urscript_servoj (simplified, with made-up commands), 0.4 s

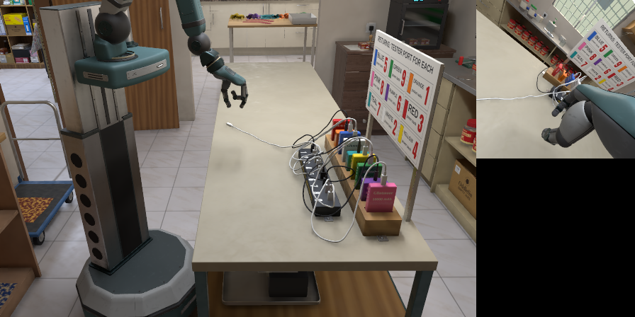R joints -18 26 141 -25 0, 445 140 185, 0 0 -100, 95 31 0, 17, tips 15 25 124, 15 69 125, 7 43 74. Torso joints 800. Base. Camera 1098 -1000 639, -44 78 -45, 87 49 -1
servoj([-0.3121, 0.4585, 2.4678, -0.4315, -0.0010])
rq_move(211)
set_thumb([0.015, 0.025, 0.124])
set_index([0.015, 0.069, 0.125])
set_middle([0.007, 0.043, 0.074])
set_torso([0.800])
set_base([0.000, 0.000, 0.0000])

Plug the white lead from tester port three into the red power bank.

servoj([-0.3132, 0.4592, 2.4672, -0.4318, 0.0001])
rq_move(210)
set_thumb([0.015, 0.024, 0.124])
set_middle([0.007, 0.044, 0.074])
set_base([0.020, 0.002, 0.2286])
